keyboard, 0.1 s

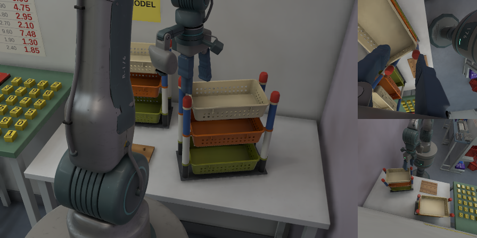R 30 518 852, 0 100 0, -67 0 -74, 60. Base. Camera 849, 1 59 81, 100 -1 0

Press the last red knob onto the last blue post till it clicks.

> a7 r8 s16
